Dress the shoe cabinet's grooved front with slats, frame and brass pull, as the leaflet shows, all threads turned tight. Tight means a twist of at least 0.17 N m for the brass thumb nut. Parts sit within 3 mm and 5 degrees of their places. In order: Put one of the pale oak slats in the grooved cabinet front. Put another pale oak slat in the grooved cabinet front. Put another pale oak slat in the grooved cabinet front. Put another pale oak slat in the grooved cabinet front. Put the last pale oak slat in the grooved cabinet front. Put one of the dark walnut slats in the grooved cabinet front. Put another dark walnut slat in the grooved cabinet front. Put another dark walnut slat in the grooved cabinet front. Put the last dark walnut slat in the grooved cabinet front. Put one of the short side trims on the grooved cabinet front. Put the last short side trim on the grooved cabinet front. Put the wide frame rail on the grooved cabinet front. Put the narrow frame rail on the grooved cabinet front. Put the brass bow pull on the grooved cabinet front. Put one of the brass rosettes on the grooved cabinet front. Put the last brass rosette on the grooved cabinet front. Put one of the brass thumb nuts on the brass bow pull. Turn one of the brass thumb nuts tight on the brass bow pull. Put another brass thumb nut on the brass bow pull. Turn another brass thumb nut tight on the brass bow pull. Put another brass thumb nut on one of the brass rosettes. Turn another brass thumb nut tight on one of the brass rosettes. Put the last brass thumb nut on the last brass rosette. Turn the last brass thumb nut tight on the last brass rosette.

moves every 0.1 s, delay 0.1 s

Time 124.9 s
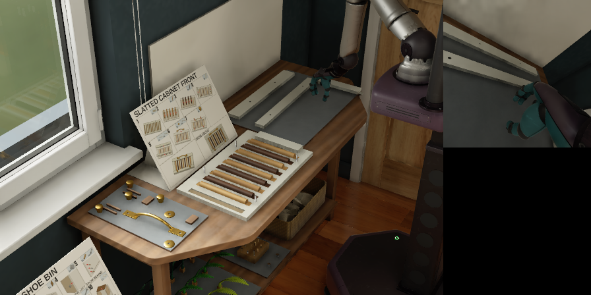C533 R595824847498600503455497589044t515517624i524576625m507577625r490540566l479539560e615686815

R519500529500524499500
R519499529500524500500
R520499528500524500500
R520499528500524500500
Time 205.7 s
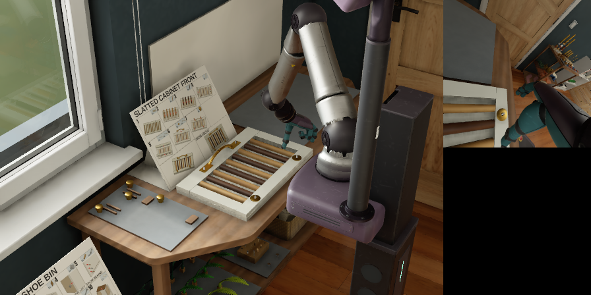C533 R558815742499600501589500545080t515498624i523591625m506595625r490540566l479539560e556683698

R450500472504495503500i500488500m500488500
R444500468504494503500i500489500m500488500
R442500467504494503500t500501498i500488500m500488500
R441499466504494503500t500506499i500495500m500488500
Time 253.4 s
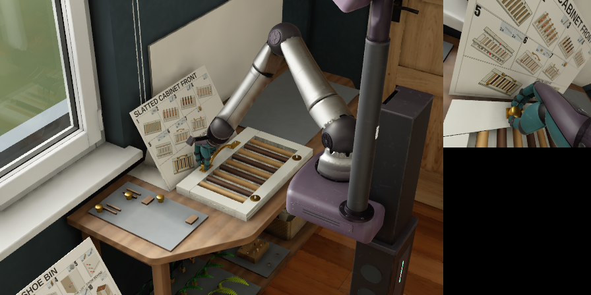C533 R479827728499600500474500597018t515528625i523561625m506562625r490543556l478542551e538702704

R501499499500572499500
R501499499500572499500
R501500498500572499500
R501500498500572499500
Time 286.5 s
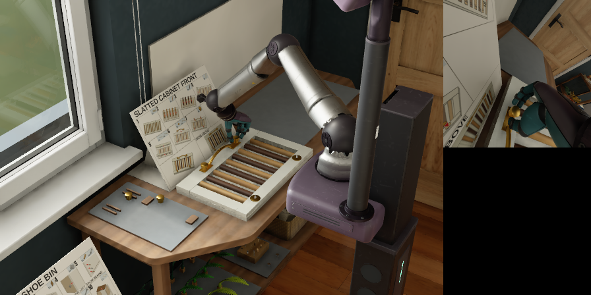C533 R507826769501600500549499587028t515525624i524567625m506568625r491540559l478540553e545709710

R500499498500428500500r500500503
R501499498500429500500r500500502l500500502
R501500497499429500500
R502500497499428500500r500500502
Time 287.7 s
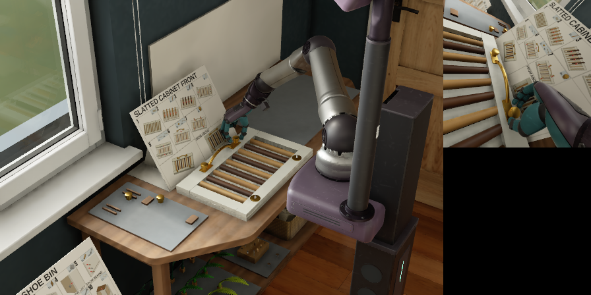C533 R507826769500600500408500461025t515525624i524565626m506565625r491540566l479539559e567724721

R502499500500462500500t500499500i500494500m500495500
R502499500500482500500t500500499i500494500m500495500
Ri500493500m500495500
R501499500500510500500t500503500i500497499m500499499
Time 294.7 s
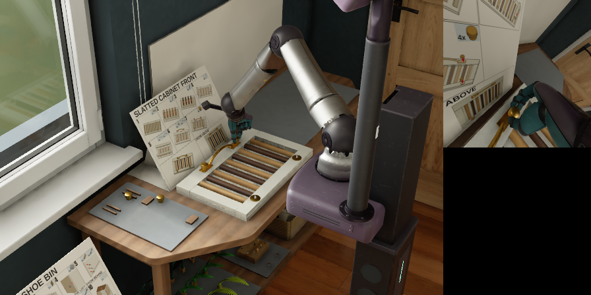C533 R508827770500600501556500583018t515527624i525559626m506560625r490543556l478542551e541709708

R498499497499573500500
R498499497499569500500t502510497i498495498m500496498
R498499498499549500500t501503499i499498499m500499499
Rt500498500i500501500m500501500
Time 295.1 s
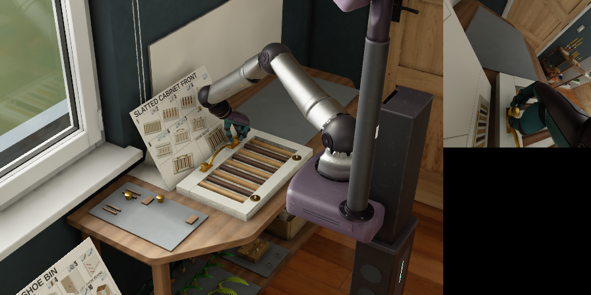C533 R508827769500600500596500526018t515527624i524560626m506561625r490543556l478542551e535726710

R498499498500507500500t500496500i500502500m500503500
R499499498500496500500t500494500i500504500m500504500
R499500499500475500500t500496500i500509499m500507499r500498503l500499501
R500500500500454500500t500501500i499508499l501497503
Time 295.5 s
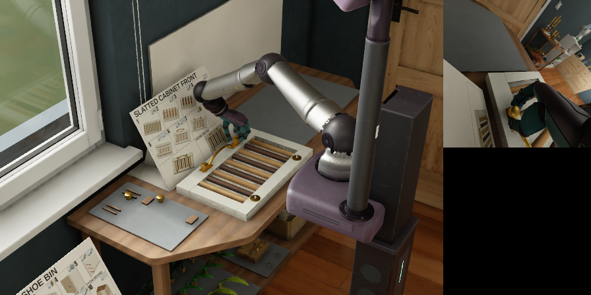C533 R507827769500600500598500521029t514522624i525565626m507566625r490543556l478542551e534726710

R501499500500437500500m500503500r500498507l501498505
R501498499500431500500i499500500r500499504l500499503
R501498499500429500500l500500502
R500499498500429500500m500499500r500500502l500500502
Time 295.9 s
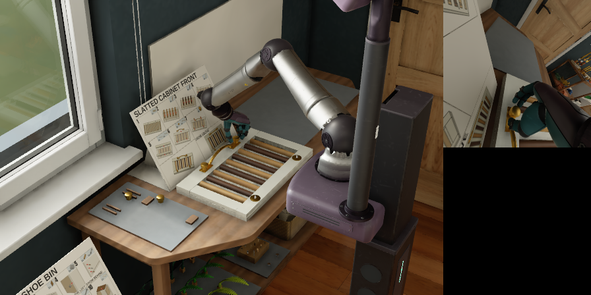C533 R507827770501600500566499575030t515525624i524570625m506569625r490541562l478539556e541710709

R500499498500430500500
R500500497500430501500r500500502
R501500497499430501500r500500502l500500502e546490512
R502501496499429500500r500500502
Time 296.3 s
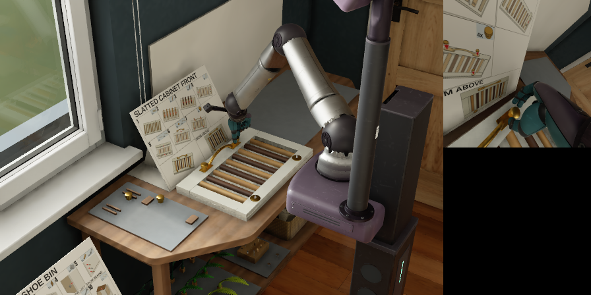C533 R506826770500600501491499600029t515525624i523569625m506569625r490541564l478539558e550701709

R503500498499429500500
R502499499500429500500l501500501e561523522
R502499501500429501500
R502498501500429501500e526535517
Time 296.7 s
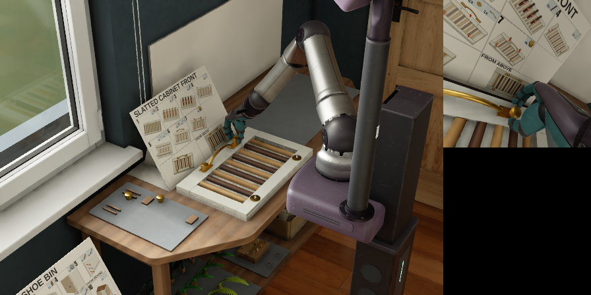C533 R506827769501600500421501561029t515525624i523569625m506569625r490541566l479539559e570707716

R503499501500428501500
R503499501499428501500t500504500i500496500m500496500
R503500501499429501500t500501500m500495500
R502500501499431500500t501500500i500496500m500495500
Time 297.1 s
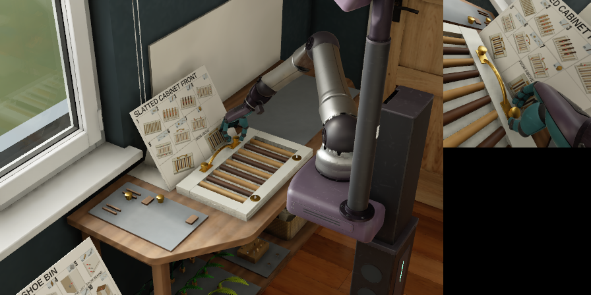C533 R507827769500600501402501483027t515525624i523567625m507567625r490541566l479539560e570721721

R502499500500449500500t500499500i500495500m500495500
R501499499500470500500m500495500
R502498499500488500500i500495500m500495500
Rt500501500i500499500m500499500
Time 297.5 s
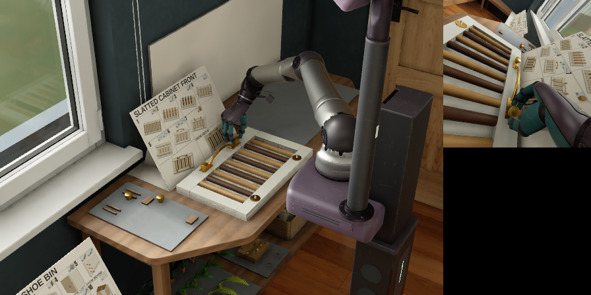C533 R507827769500600500425500434022t515525624i524562626m507561626r490541566l479539560e562734722

Rt500506499i500498499m500498498l500500499
R501500500t501510498i499496498m500496497r500500497l500500497
R501500500500500500500t501513497i499494498m499493497
Rr500500497
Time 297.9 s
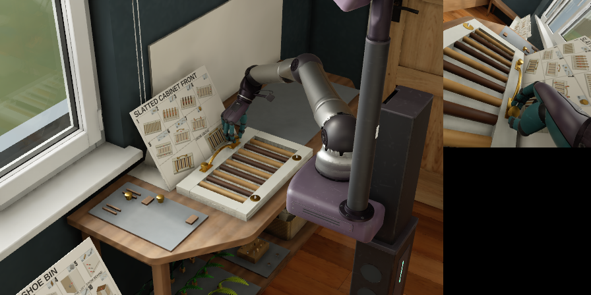C533 R507827769500600500427500432019t515528624i524562625m507562625r490541564l479539558e562734722

Rt500506499i499496499m500495498r500500497l501501498
R500499499m500495498l501501498
R500499499500509500500r500500497l501501498
R500499499500529500500t500508498i499495499m500494498r500500497l500500498
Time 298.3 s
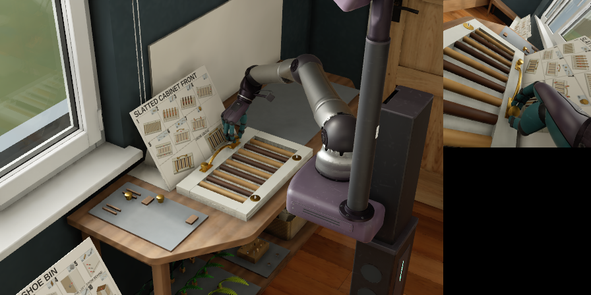C533 R507827769500600500426500432019t515528624i523562625m506562625r490541561l479540555e562734722

R500499499500549500500t500507498i500496499m500495498l500500498
R501499499500563500500r500501497l500500498e532445493
R501499499500570500500m500496498l500501498
R501499499501572500500t501509498
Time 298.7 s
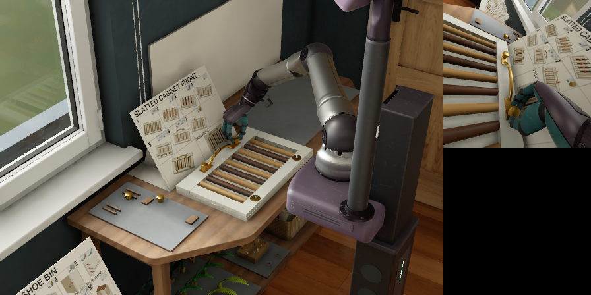C533 R507827769500600499400500490019t514527624i524561625m506561625r490541557l479540552e572718720

R501499499501573500500t502510498i499496499m500495498r499501499l500501499
R502499499501572500500t502512497l500501499
R502499498501571500500m499494498r499501499
R501499498501568500500t503511497i499495498r500501499e443476479
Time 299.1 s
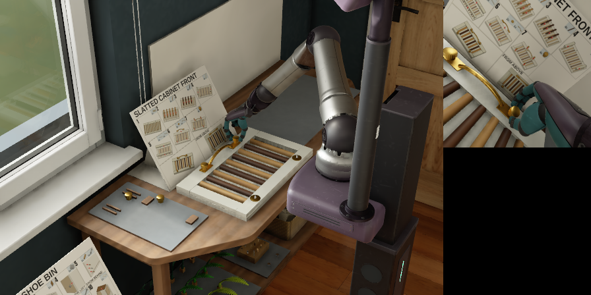C533 R507827769500600499426500567018t514528624i524561625m507561625r490542556l478542551e568705715

R501499498501564500500e431483475
R500499500501563499500e441494480
R500499499501564499500
R500499499500566499500
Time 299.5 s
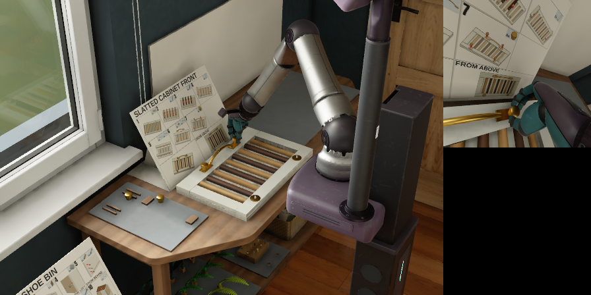C533 R507827770499600500482500598018t515528624i524561625m506561625r490543556l478542551e550702709

R500499498500569499500
R499499498499571499500
R499499498499572500500
R499499498499572500500
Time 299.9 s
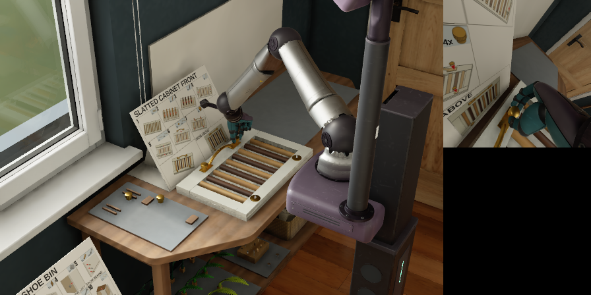C533 R508827769500600501558499581018t515527624i524561625m506560625r490543556l478542551e540711709

R499499498500572500500t501511498m500496499
R498499498500557500500t500505499i499498499m500498499
R498499499500534500500t500499500i500501500m500500499
Rt500497500i500502500m500502500
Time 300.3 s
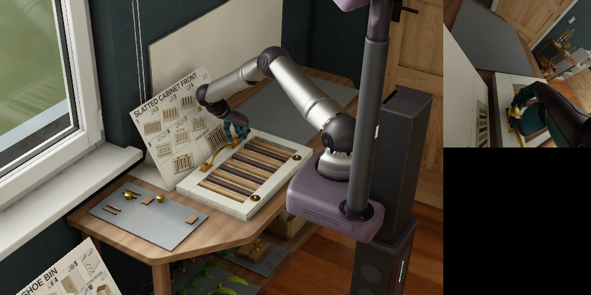C533 R508827769500600501598499519019t515527624i524561625m506561625r490543556l478542551e535727711

R499499499500502500500t501496500i500503500m500503500
R499500499500484500500
R500500500500462500500t500501500
R501499500500442500500
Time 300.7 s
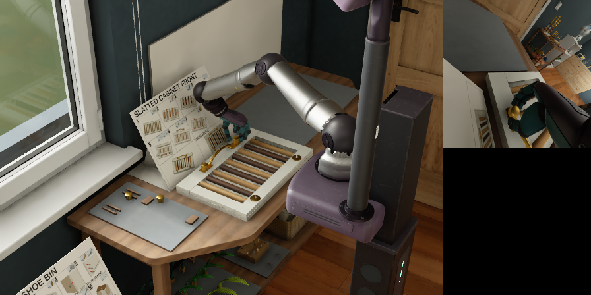C533 R507827769501600500596499528026t516524624i524565625m506564625r490543556l478542551e535724710

R501498500500432500500t500502500
R501498499500429500500
R500499498500429500500i500503500m500504500r500498502l500499501
R500499498500429500500
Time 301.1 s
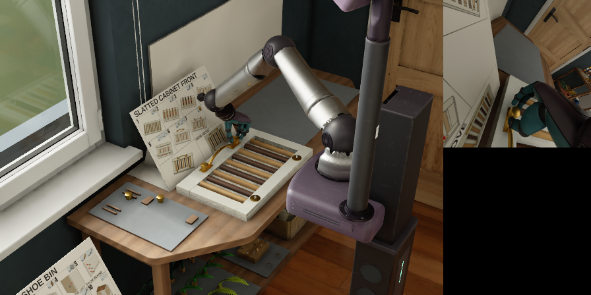C533 R507827770500600501556499583024t516525624i524565625m506564625r490543556l478542551e542708709

R500500498500430500500r500499502
R501500497499430500500r500500502l500500501e541486509
R502500496499430500500l501500501
R502500497499430500500t499500500l501500502
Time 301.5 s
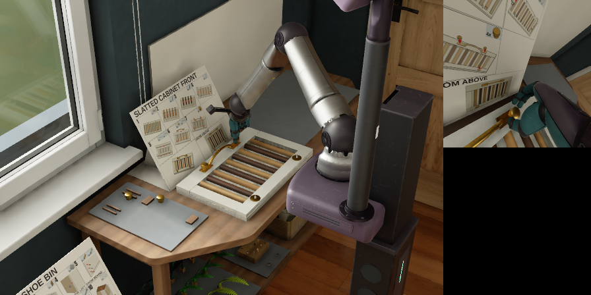C533 R507827769501600501479500598027t516525624i524568625m506568625r490541558l478541552e554702710

R502499498499429500500r500500502l501499503
R502499500500428501500r500500504l500499504e551527520
R503499501500428501500i500501500r500499504l500499504
R502499501500428501500r500499504l500499504
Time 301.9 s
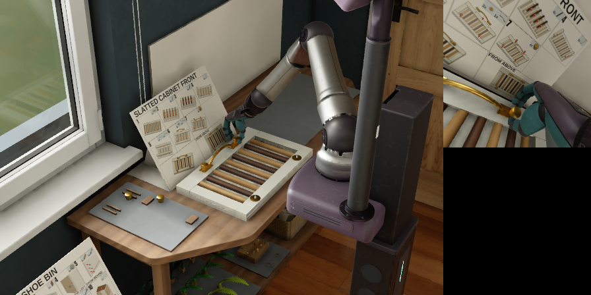C533 R507827768501600500414501551028t515525624i524568625m506568625r490541562l478540556e571708717

R502499501500429501500r500500502
R502500501499429501500t500504500i500497500m501495500r500500503
R502500501499429500500t500499500
R502499500499441500500t500499500i500497500m500495500r500500501
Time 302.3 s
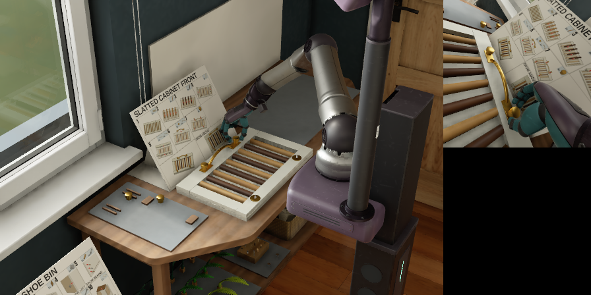C533 R507827769500600501404500471026t515526624i524567625m506566625r490540565l478539559e568724721

R502499500500462500500i500496501m500494500
R502499499500481500500m500495500
Ri500496500m500497500
R501499500500509500500i500493499m500500499
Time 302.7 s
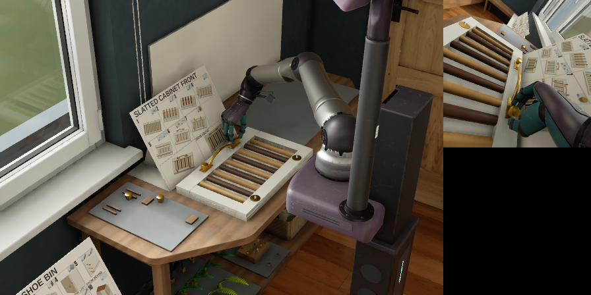C533 R507827769500600500426500432023t515525624i524563626m506561626r490540566l478539559e561734721

R501500500500531500500
R501499500500551500500t500503500i499498500m500497499
R501499500500565500500t501507499i499498499m500494499r500500498l501500499
R501499500500571500500t501511498i498496498m499492498r500500497l501500497
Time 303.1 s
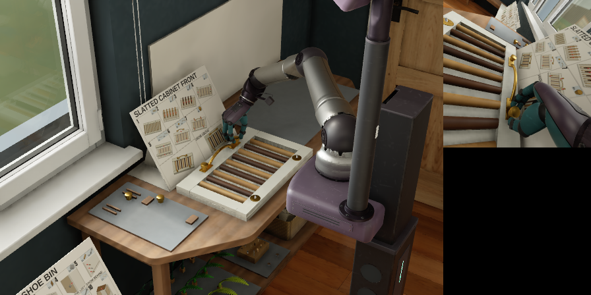C533 R507827769500600500404500471020t515526624i524560626m507561626r490540566l478539559e570722721

R502499500500573500500t501512497i499494498m499492497
R502498500501574500500t501513497i499493498m499492497r500500497
R502499499501574500500t502513497m500492497r500500497l501501498
R502499499501573500500l501501498
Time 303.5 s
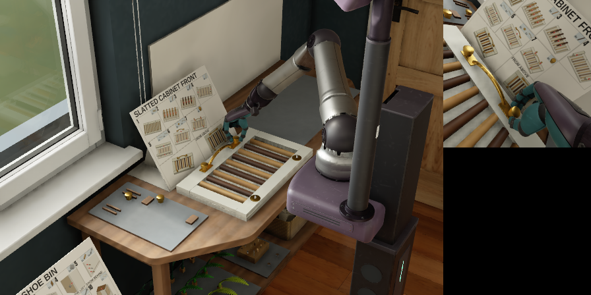C533 R506827769500600499409501542018t514527624i524559625m506560626r490540562l479539556e571708717

R503499499501570500500r500500497l500501498e441476478
R502498499501567500500e432483475
R502498499501566499500r500501497l500500498e439494478
R502498499501567499500e455506487
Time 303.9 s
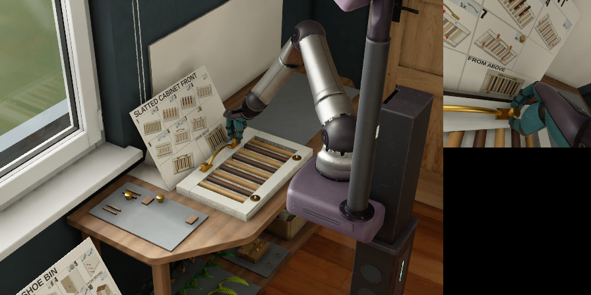C533 R507827770499600500466500594018t514527624i524559625m506560626r490540559l479540554e552702710

R502499498500569499500i499495498r500501498l500501498
R502499497500571499500
R501499497499572499500r499501499
R500499496499573499500
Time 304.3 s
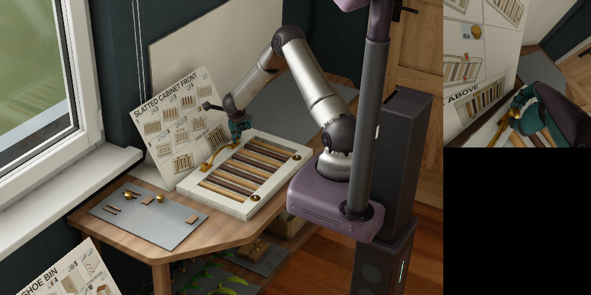C533 R507827770499600501543499590018t514526624i524558625m506560626r490541557l478541552e542709709

R500499496499574500500
R499499496499572500500t504514497r500501499l500501499
R499499496499555500500
hold
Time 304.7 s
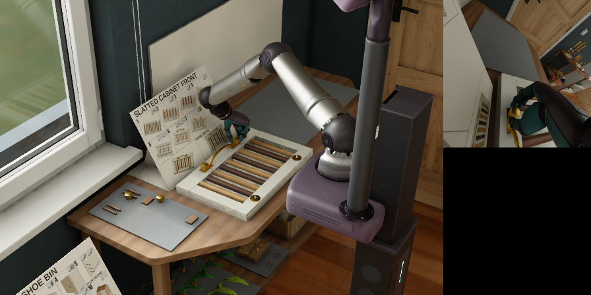C533 R508827769500600500597500523018t514528624i524559625m506561626r490542556l478542551e535726711

R499499497500513500500t503512497m499490495r500501499
hold
R499499498
hold
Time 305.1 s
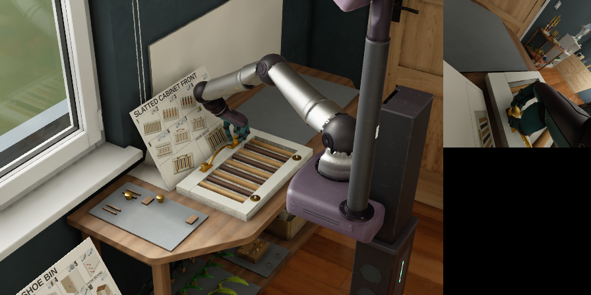C533 R508827769501600500599499512017t516528624i524560625m506560626r490543555l478542551e535729711

Rt501507498i499496499m500494498
Rt500501500i500499500m500499500
R499499498500499500500t500498500i500502500m500502500
R499499499500498500500t500496500i500504500m500504500
R499499499500489500500t500495500i500507500m500508499r500499502l500499501
R500499499500469500500t500497500i499507500m500508499l501497503
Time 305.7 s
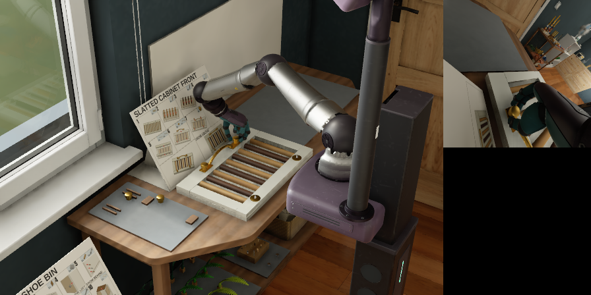C533 R507827769501600500599499514024t516525624i525564626m506564626r490543555l478542551e534728711

R501499499500448500500t500501500m500505499r500499505l500499503
R502498499500435500500i499501500m500501500r500499504l501498505
R502498499500430500500r500499507l500499504
R500499498499429500500t499501500m500498500r500499505l500499502
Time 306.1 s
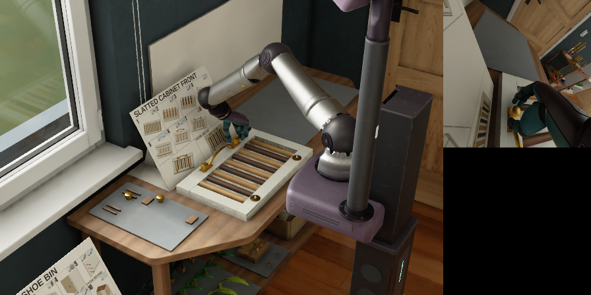C533 R507827770501600501576499565030t516525624i524569626m506570625r490541561l478540555e540713709

R500499498500429500500r500499504l500500502
R500499498500429500500r500500502
R501499497500429500500
R502500497499430500500l501500502
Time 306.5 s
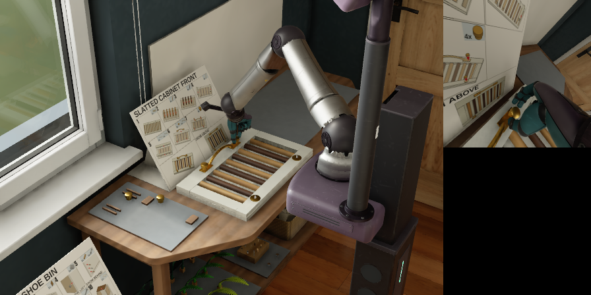C533 R507827770501600501504499600029t515525624i523568626m506568625r490540565l478539558e549702709

R502501496498430500500
R502500498499430500500
R502499500500430501500e560526522
R503499501500429501500
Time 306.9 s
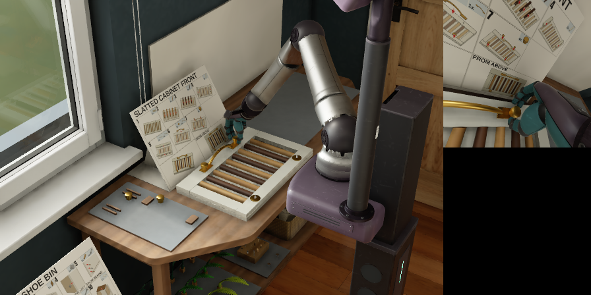C533 R506827768501600500430501571029t515525624i523568626m506568625r490541566l479539559e568705715

R502498502500429501500
R502499501500429501500
R502499501500429501500t500505500i500494500m501495500
R502499501499429501500
